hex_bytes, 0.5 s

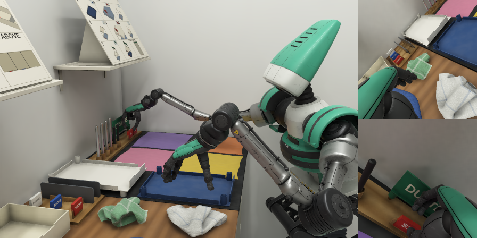R -246 480 1718, -20 98 5, -95 -21 22, 31, tips 15 24 124, 23 70 126, 6 70 126, -10 40 66, -21 39 59. L 30 397 882, 1 100 1, 84 0 -54, 96, tips 15 12 123, 21 -106 124, 4 -106 125, -13 -107 122, -28 -104 102. Base. Camera 556, 0 25 97, 100 0 0

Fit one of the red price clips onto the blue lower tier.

8027E18EF800800800AC0800800800800800800800800800800800800800800800800800800800800800000800800800800800800800800800800800800800800800800800800
